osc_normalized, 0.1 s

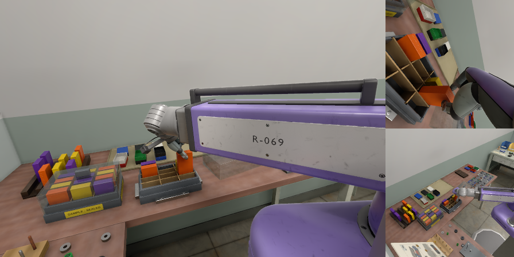R 498 344 134, 19 -47 -86, 95 32 4, 2, tips 15 30 122, 16 63 122, 7 33 70, -8 29 65, -17 31 57. Base. Camera -107 292 441, 95 2 -33, 0 -100 -5

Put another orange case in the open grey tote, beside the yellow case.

[-0.005, -0.001, -0.052, 0.000, 0.000, 0.000, 1.00, 0.001, -0.006, -0.001, 0.000, 0.007, 0.000, 0.000, 0.000, 0.006, 0.000, 0.000, 0.000, -0.006, 0.000, 0.006, 0.000, 0.000, 0.000]
